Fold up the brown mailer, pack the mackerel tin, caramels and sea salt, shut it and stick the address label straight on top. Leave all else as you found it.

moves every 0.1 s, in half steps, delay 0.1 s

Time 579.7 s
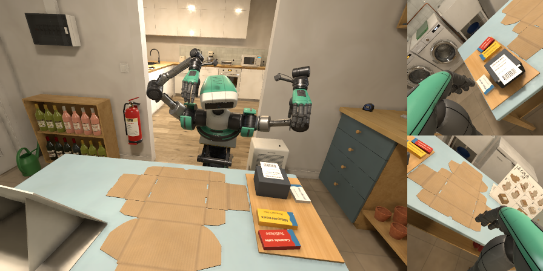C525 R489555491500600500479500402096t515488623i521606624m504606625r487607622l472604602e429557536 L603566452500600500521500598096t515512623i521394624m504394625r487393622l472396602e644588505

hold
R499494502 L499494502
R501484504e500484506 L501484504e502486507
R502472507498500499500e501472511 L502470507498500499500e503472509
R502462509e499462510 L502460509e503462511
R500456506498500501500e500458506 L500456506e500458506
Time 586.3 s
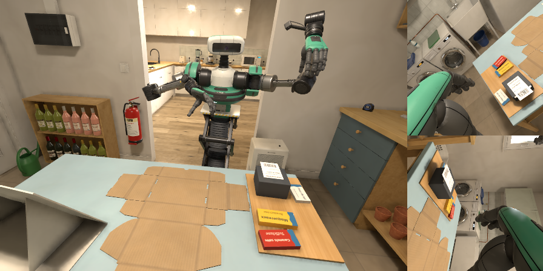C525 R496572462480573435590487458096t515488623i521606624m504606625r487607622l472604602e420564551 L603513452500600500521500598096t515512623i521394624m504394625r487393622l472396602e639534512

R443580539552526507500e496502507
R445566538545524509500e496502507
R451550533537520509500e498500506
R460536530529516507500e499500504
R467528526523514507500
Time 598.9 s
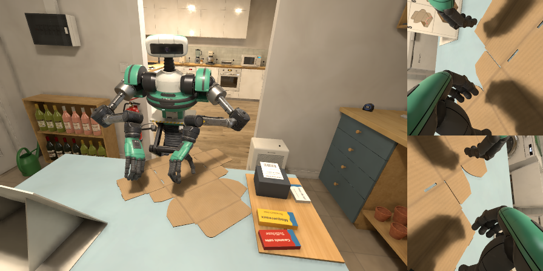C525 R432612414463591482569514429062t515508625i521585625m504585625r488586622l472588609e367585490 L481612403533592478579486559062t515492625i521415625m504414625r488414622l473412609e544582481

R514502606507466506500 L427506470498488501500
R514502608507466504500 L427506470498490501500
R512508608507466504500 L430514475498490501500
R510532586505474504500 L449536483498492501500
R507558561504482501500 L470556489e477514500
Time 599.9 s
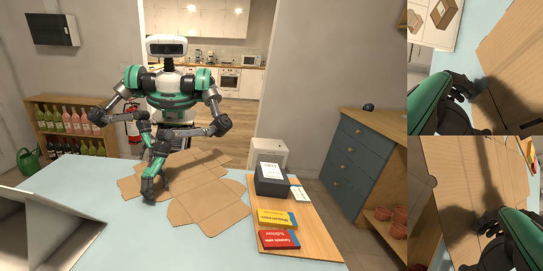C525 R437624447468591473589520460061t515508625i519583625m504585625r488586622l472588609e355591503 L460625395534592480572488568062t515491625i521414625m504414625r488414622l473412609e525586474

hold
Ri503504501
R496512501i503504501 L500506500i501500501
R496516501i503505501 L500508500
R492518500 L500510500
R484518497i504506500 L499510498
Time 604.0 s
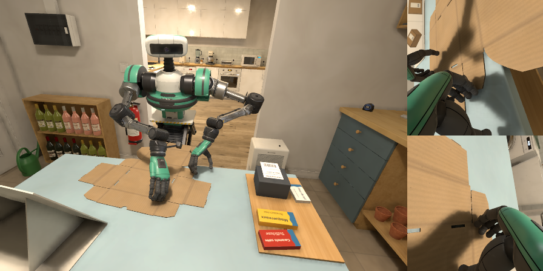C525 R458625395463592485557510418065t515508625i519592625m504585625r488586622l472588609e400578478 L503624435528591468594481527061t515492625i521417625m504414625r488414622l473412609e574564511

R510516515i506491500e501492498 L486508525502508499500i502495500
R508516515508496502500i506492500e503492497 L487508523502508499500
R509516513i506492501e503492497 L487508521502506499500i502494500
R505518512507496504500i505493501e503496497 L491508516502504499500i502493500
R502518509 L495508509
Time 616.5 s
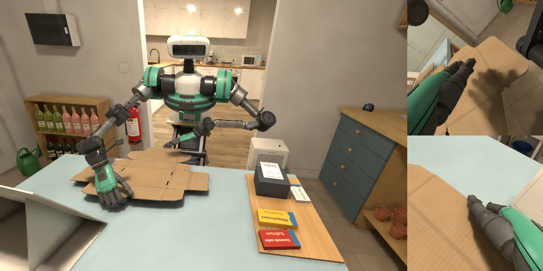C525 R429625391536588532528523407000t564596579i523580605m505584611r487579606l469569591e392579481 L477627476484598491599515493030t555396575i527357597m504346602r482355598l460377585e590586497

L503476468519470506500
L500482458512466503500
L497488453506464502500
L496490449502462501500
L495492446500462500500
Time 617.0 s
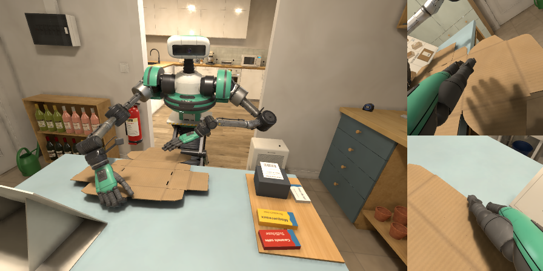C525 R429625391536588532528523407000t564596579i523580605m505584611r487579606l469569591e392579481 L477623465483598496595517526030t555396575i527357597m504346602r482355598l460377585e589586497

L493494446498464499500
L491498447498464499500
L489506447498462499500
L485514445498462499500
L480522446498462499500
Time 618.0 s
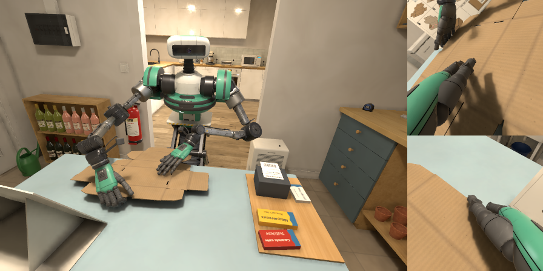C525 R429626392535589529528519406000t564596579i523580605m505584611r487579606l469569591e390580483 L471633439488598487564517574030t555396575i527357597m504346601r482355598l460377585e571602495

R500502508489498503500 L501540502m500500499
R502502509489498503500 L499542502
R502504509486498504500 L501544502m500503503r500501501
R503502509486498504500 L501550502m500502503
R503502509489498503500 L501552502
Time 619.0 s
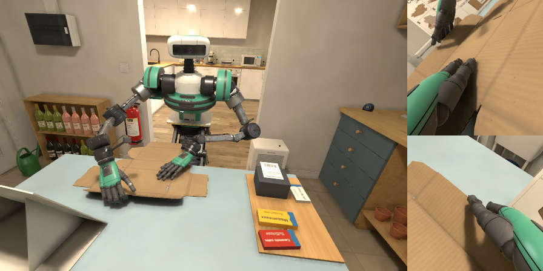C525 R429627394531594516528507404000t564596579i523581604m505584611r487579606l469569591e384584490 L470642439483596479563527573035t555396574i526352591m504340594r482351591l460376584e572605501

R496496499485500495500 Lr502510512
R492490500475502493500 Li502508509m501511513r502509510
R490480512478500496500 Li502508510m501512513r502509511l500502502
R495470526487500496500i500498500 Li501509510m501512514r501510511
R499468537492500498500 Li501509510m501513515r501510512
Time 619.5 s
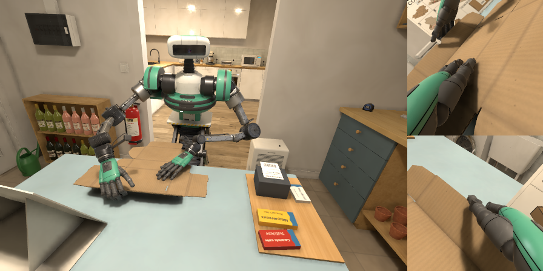C525 R428624397534594503527493404000t564596579i524581606m505584611r487579606l469569591e378586498 L470642439482596479563528572033t555396575i527353593m505342596r482352594l460378586e572605501

R501470546 Li501510512m501513515r501511512l500501501
R503476553i500497498 Li501510511m500515516r501512512
R504484557500500500500 Li500511512m500516517r501513513
R503496559496500505500i500496497 Li500509510m500517517l500500499
R502506557493500508500 Li500510511m500518517l500499499
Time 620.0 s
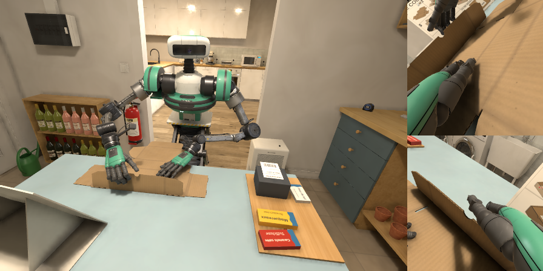C525 R429618411533594499527490404000t564596579i523582605m505584611r487579606l469569591e369584510 L470641438482596478564528572032t555396575i527355595m505344599r483354596l460379586e572605501

R502512542494500507500 Lm500518518r501512512
R500516527497500503500i500496499 Li500511511m500519518
R501518519499500504500 Lr501512512
R501520517499500504500 Li500511510m500519518
R501524519499498504500e489494516 Lm500520518r501512512
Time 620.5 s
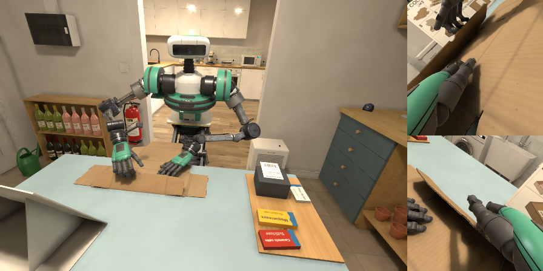C525 R429621419528596494526486405000t564596579i523581604m505587611r487579606l469569591e365583517 L470641438481596478564529572030t555396575i527356597m505345600r482355597l460377585e572605501

R500526521499498504500i499496500m500497500e492494514
R502524515m500496500r500499500e497498512
Ri500494501m500494500 L509542505i500510510m499520517
R502522507m501494500r500498500 L509542505522498483500r500511510
Rm501493500 Li499510509m499519517
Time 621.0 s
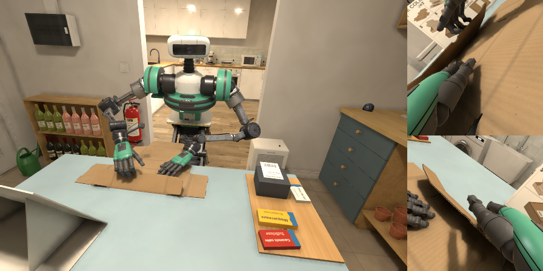C525 R429622421527596491527484405000t564596579i523582604m504587611r487579606l469569591e364582519 L469641438481596478564529571029t555396575i527358598m505346601r483356598l460377585e572604501

Ri500494501r500498500 Li499509509
Ri500494502m501492499r500498500 L509544505m499519517
Ri500493502r500498500 Li499508508r500510510
Rm501491499r500498499 Lm499520518
Lr501510510
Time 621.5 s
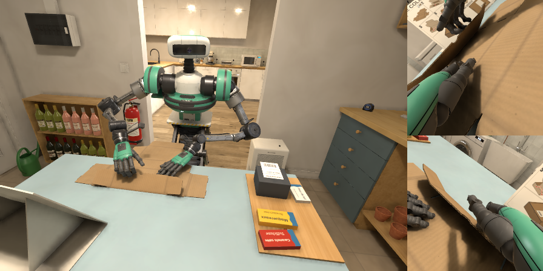C525 R429622421527596491527484405000t564596579i523581605m505586611r487578606l469569591e364582520 L469641439481596478564529571030t555396575i527357597m505346601r482356598l460377585e572604501

hold
Rm500491499r500501500 Lr501510509
Rr500501501 Lm499521519
hold
Ri500495500
Lr501510510
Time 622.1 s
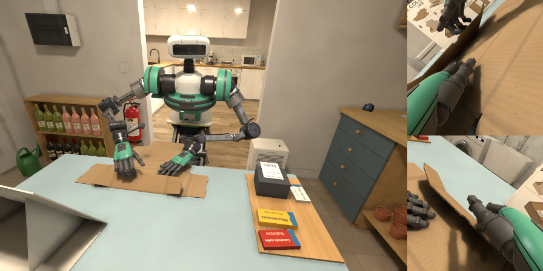C525 R429622421527596491527484405000t564596579i523580605m505584611r487578606l469569591e364582519 L469641439481596478564529571030t555396575i527357597m505346601r482356598l460377585e572604501

hold
Rm500491498 Li500508508
Lr501509509
hold
Ri501496500 Lm498521518
Li500507508
Ri501496499 Lm498522518
Rm500491499 Lm498522519
Li500507507
Ri500497500 Li500508508m498523519
Li500506507r501509509
Li500507507
Li500506507
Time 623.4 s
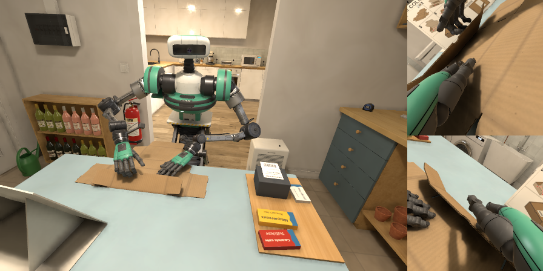C525 R429622421527596492527484405000t564596579i523580605m505585610r487578606l469569591e364582519 L469641439481596478564529571030t555396575i527356597m504346601r482355598l460377585e572604501

Rm500491500 Li500506506m498523520
Ri500498500
Li500507507m498524520r501508509
Lr501508508
Rm501490500 Li500506506
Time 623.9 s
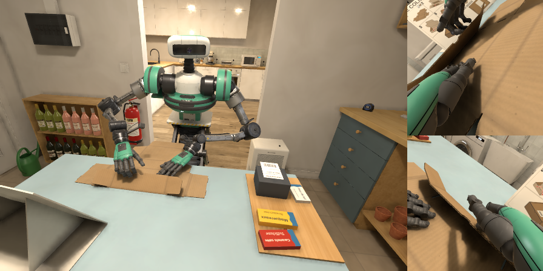C525 R429622421527596491527484405000t564596579i523580605m504585611r487578606l469569591e364582519 L469640439481596478564529571029t555396575i527358598m504347602r482356599l460377585e572604501

Li500506505r501508508
Ri500498500 Li500505505r501507507
Li500505504
Li500505504
Li500504503
Li500503502r501507506
Ri500499500 Li500502501
Li500501500m499523520r501506506
Li501500499
Li501500498m499524520
Rm501489500 Li501499497m499524521
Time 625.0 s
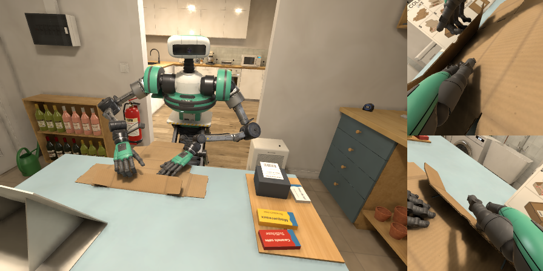C525 R429622421527596491527484405000t564596579i523580605m505585611r487578606l469569591e364582520 L470641439482596478564528571031t555396575i527355596m505345600r482355597l460377585e572604501

Ri499499500 Li501499497
Li501498496
Li501498496m498526522r501508508
Rm501489499 Li501498495m498527522r501508509
Li501498494
Li501497494
Rm501488499 Li500500498m498528523
R502518501i501500500 Li499501503m498529523
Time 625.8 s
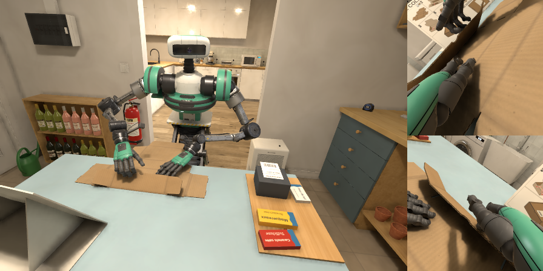C525 R429622421527596491527484405000t564596579i523580605m505585611r487578606l469569591e364582520 L470641439482596478564528571033t555396575i528352590m505345599r483354596l460377585e572605501

R499502481511498497500 Li499502505m498529524
R498484458515498492500 Li499503505m498530524
R496484436514498489500m499492500 Li499504504
R493494423512498489500m499497500 Lm499531524
R494510421507498492500 Lr501509509
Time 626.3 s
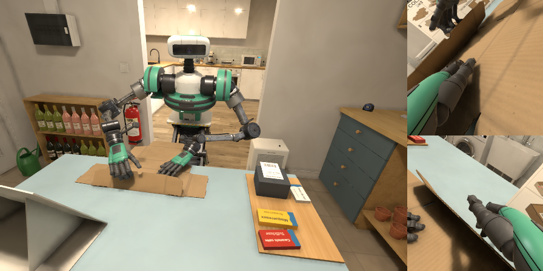C525 R428619410534594501528491404000t564596579i523580605m505574610r487578606l469569591e370584508 L470641439482596478564528572031t555396575i527355595m504345600r482354597l460377585e572605501

R497516426m500501500
R497514453m500509501 Li500502502
Rm500510501 Li500502503
Lm498529523
R499502496
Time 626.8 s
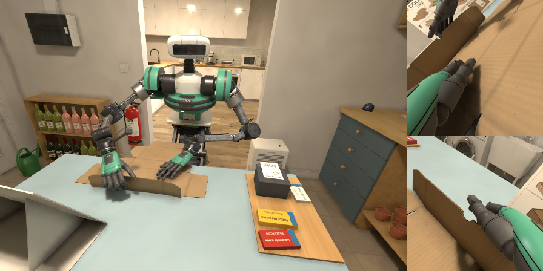C525 R428621400535594501528491404000t564596579i523580605m505583611r487578606l469569591e375585501 L469641439482596478564528571030t555396575i527356595m504346600r482355597l460377585e572605501

Li500502503
R497496495500502500500 L510534503521500485500m499528523
R478464496500508500500 L510496503521508485500i500503503
R457428496500510500500 L512456501519516485500i500502502
R444414506498502501500 L518448489516528488500
R438426526495490503500 L523460471511536491500i500499499r500496496
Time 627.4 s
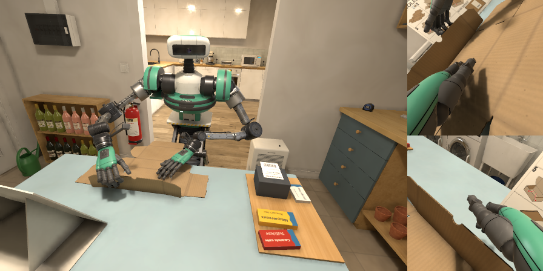C525 R422610399535594499523490403000t564596579i523580605m505584611r487578606l469569591e371580503 L471634439485598484571522567021t555396575i527358598m503362616r483363605l460377585e575599494

R431456542489480503500 L527476458508538494500i500499499m500508504r499493493
R425488555487470502500 L529486452505538497500i500499499m500497498r499493493
R424506561484466504500 L529490450502538499500m501482487
R424510561482466503500 L530492448502538501500m501477482
R426512560482466503500 L530492448502538501500m501482485
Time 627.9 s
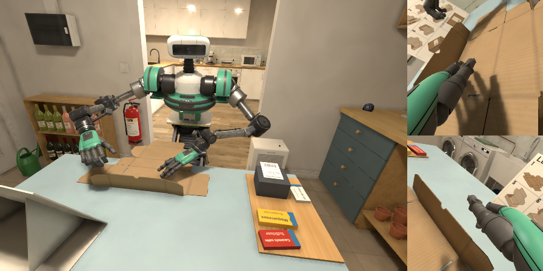C525 R402603412532595495545480413000t564596579i523580605m505584611r487578606l469569591e361575518 L478629427485599493591517538022t555396575i527357597m504361615r482355598l460377585e578587484

R426512560484466504500e476478551 L530492448500538500500m500491491
R426510561484466504500 L527494450500538500500m500496496
R424510561484466504500 L526494454500534500500
R424512561484466506500 L515494471500522500500
R425512563484466504500
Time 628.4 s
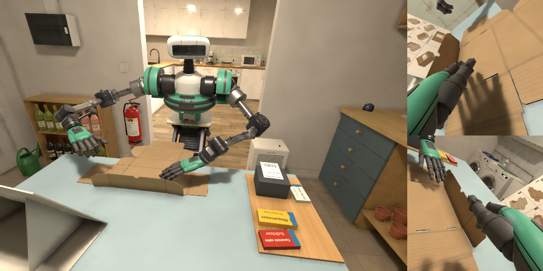C525 R382605428530595488570470435000t564596579i523580605m505584611r487578606l469569591e356570531 L486627415483598499598517506029t555396575i527357597m504346602r482355598l460377585e572585476

R430514569485466502500
R438518576487466502500
R456528587492464500500
R475536599495464494500
R486540604498466493500e495476538
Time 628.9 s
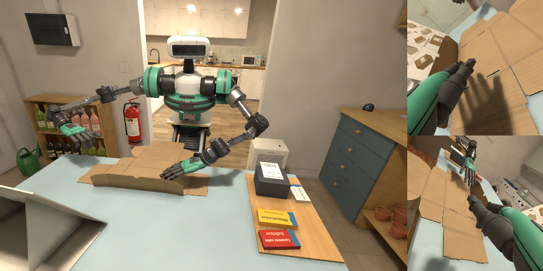C525 R367609448533593486586464464000t564596579i523580605m505584611r487578606l469569591e354565539 L486627414483599499598517505029t555396575i527357597m504346602r482355598l460377585e572585476

R492540606500468492500e497484537
R494540607500468492500e504504537
R493540600500468492500e509520534
R496524563501480496500e506514521
R499512525e502504507
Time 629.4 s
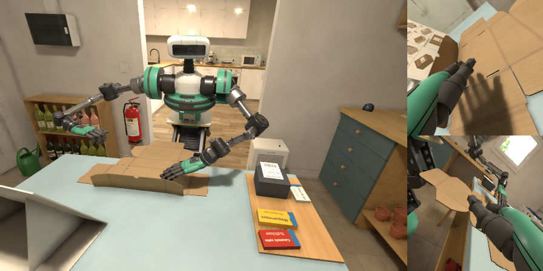C525 R365619474542591494590458491000t564596579i523580605m505584611r487578606l469569591e355566548 L486627414483599499598517505029t555396575i527357597m504346602r482355598l460377585e572584476

hold
hold
hold
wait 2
R501502502
hold
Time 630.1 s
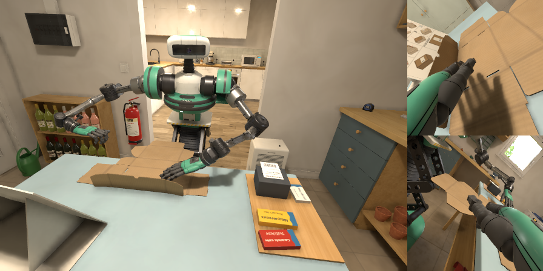C525 R365620476542591496590458491000t564596579i523580605m505584611r487578606l469569591e355566548 L486627414483599499598517505029t555396575i527357597m504346602r482355598l460377585e572584476

hold
hold
Ri500503502m500501500
Rt498502499i500518508m500510505r500504502l500501500
Rt495505497i501540506m499532509r499521508l499509505
Rt494506497i503552494m499553500r498541508l496526508
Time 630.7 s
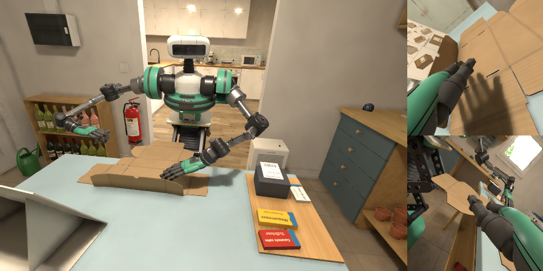C525 R365620476542591496590458491000t563598578i524601613m505597618r486585610l468571593e355566548 L486627414483599499598517505029t555396575i527357597m504346602r482355598l460377585e572584476

Rt496505496i503539487m499551489r496554493l493542500
Rt495504498m500532485r497542484l493541489
Ri500507493m500513490r498521487l496525488
Ri500505495m500506494r499508492l498510492
Rm500504496l500503497
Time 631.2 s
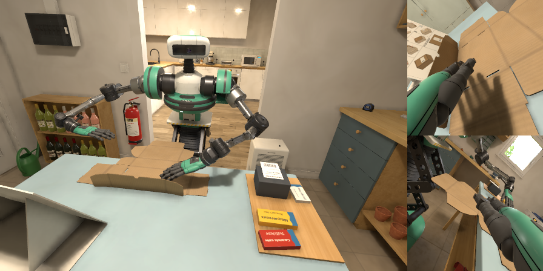C525 R365620476542591496590458491027t556604575i526642598m504650605r482643600l460621587e355566548 L486627414483599499598517505029t555396575i527357597m504346602r482355598l460377585e572584476

L502500501
R504498499r500501499l500501499 L504500499 B500498500
R509498498 L509500498 B499496500
R511500497 L513500498 B499494500
R516500496 L515498498 B499492499
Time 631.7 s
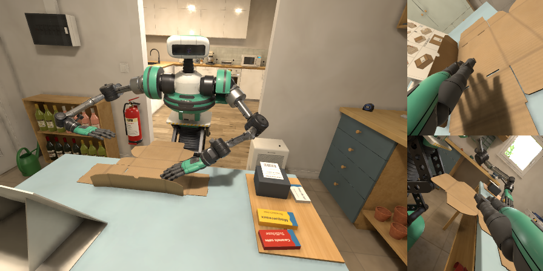C525 R365620476542591496590458491029t556604575i527643597m504653602r482645598l460623585e354567549 L486627414483599499598517505029t555396575i527357597m504346602r482355598l460377585e571584477

R519500493 L520500495 B499490499
R521500494 L524500495 B499489499
R525500493500498500500 L527500493 B499487500
R529500492 L529500494 B498486499
R529500492 L531500494 B498485499
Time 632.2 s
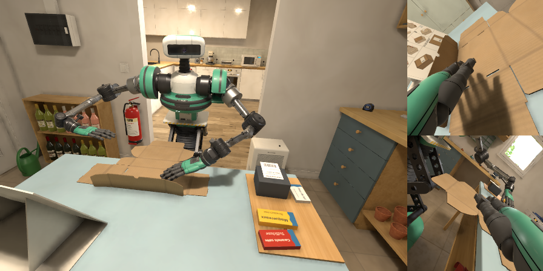C525 R365620476542591496590458492029t556604575i527643597m504653602r482645598l460623585e348568551 L486627414483598499598517505029t555396575i527357597m504346602r482355598l460377585e567584480

R531500494e499498502 L531498494 B498485499
R531498493 L531500493 B498484499
R532498491 L534500491500498500500 B498484499
R530500490 L533500493 B498484500
R529500492 L531500494 B498485499
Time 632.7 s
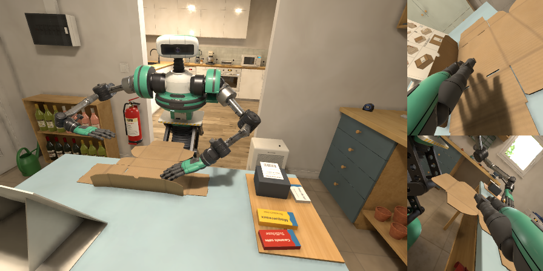C525 R365620476542591497590458492029t556604575i527643597m504653602r482645598l460623585e340568554 L486627414483598499598517505029t555396575i527357597m504346602r482355598l460377585e562583483

R529498494 L529500494 B498486499
R527498493 L527498493 B498487499
R525500493e497496495 L526500495 B498488500
R521500494 L522500496 B499490500
R518500497 L518500497 B499491499
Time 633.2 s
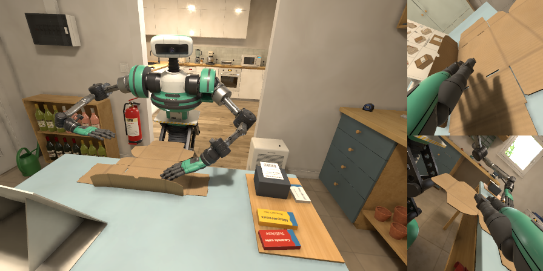C525 R365620476542591496590458491029t556604575i527643597m504653602r482645598l460623585e333568555 L486627415483598499598517505029t555396575i527357597m504346602r482355598l460377585e558582486

R514498496 L514500496 B499493499
R509498498 L511500499 B499495500
R506498500 L506498500
hold
L502500499
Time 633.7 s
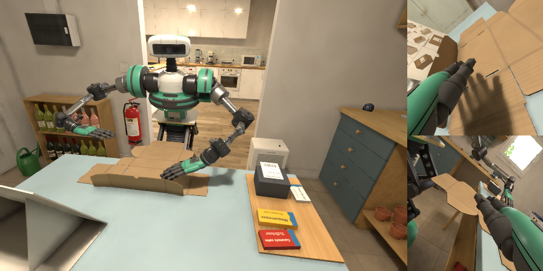C525 R365620476542591496590458491029t556604575i527643597m504653602r482645598l460623585e331568556 L486627415483598499598517505029t555396575i527357597m504346602r482355598l460377585e556582487

hold
hold
R510538522501502498500 L504518501500498500500
R523574542499504498500 L508536502
R529590550499506498500e523536542 L508540502
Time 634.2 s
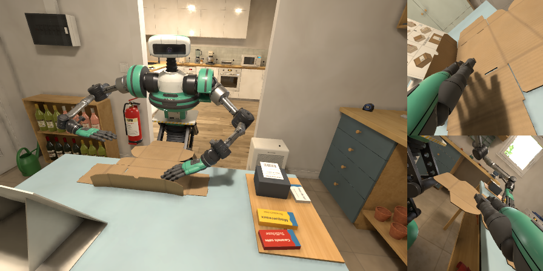C525 R368628480543590495590457490029t556604575i527643597m504653602r482645598l460623585e333572560 L487631415483598499598517506029t555396575i527357597m504346602r482355598l460377585e556583488

R527588550499504498500e521530533 L502532501
R524592545499504496500e520532523 L500532500
R519596535 L500534500
R512600522500502500500 L500532500
R512598508500502500500 L499536502
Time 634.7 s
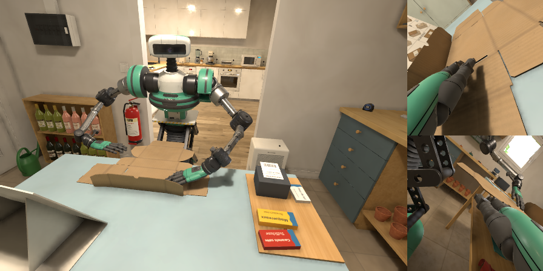C525 R374654491545589493588455487029t556604575i527643597m504653602r482645598l460623585e339583565 L487638414481598498598519505032t555396575i527355595m505343598r482353596l460377585e554586488

R537580496 L499544502r500501501
R565556490 L499548502r500503504
R587528488 L499544504i499504505m499505507r500505506
R598508485e515518500 Li499507509m499508511
R603498484e513516498 Li499509511m499509512r499508509
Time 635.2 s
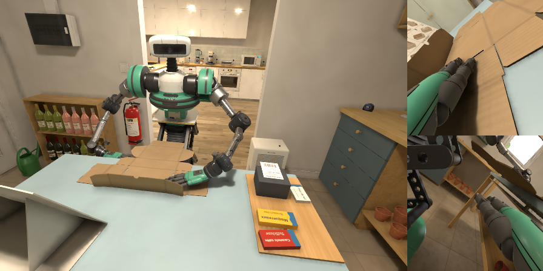C525 R392667489545589493588455487029t556604575i527643597m504653602r482645598l460623585e346593562 L487642414474597496596526505036t555396574i527351589m505339592r483350590l460376584e553588489

R599490483e513516498 Lr499509511
R577460487 Li499510512m499511513r499510512
R546428493500502500500 Li499511513m499511514r500510512l500502502
R517412499501508504500 Lt501501500i499512514m499511513r500511512
R504410501502514507500 Li499512514m499512514r500511512
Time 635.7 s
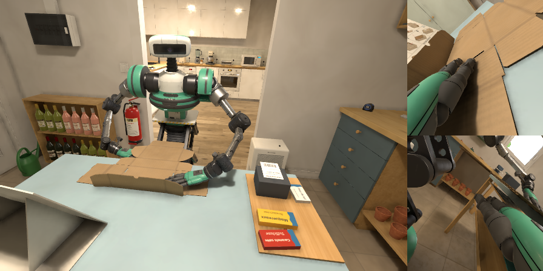C525 R409654487543590492589457484029t556604575i527643597m504653602r482645598l460623585e344590564 L487641414473596496596527505034t555396574i527352591m505341595r482351593l460377585e553588489

R506410495503516509500 Li499513514m499513515r499510511
R515414486503518511500e459428498 Li499511512m499517517
R532424470503522511500e462440474 Lt500499500i499512513m499516516
R547436453504524514500e469462449 Lm499516516r500510511l500499499
R553448441506526514500e493514446 Li500512513m499518518
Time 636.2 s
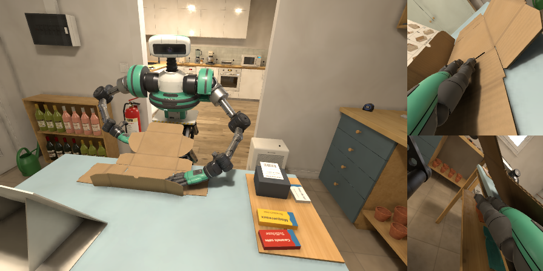C525 R415633483531594489588467466029t556604575i527643597m504653602r482645598l461622586e334574560 L486641414473596496596528505033t556396574i526354593m504343597r482353595l460378586e552589489

R555458435506528514500e520562454 Li500512513m499519519r500510511
R560468438503532518500l499501498e543594454 Li500513514m499519519r500511512
R563474443498532522500e563604448 Li500514514r501511512
R558478446495532524500l498502497 Li500514514m499517517
R547480447495530526500 Li500514514m500518518r501511511
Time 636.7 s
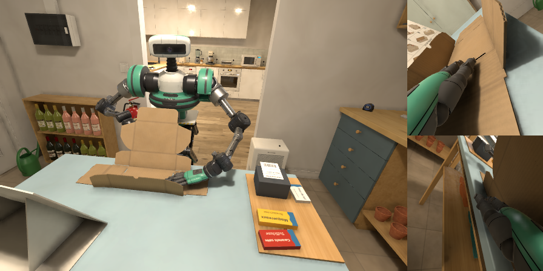C525 R430625469510598484580483443029t556604575i527643597m504653602r482645598l462621587e347597547 L486640414472596496596528505031t556396574i527355596m504345599r482355597l460377585e552588489

R527478443494528527500l497503497 Lm500519518r501510510
R512478439493524529500 Li500514514m500520518
R501490432498518527500l497503496 Lm499520518
R498504430503512520500l497502498 Lm499520518r501510510
R496516443503508511500r497502498l500500501 Li500513512m499520518
